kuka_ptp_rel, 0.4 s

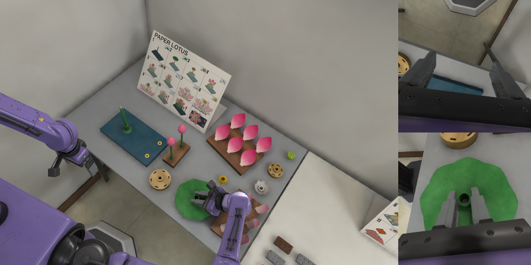R joints 91 85 65 92 -16 -82 99, 428 -376 28, 0 73 -69, 100 1 1, 25. L joints 158 10 53 128 -15 -59 87, 300 19 179, 0 0 -100, 0 100 0, 94. Torso joints 644. Base. Camera 86 -471 1085, 50 18 -85, 44 -90 7

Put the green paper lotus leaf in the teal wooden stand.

R: PTP_REL {A1 7.93, A2 -1.04, A3 4.33, A4 0.68, A5 2.12, A6 -9.01, A7 14.02}
R: GRIP(23.6)
L: PTP_REL {A1 -0.06, A2 0.00, A3 -0.05, A4 -0.05, A5 -0.02, A6 -0.01, A7 -0.04}
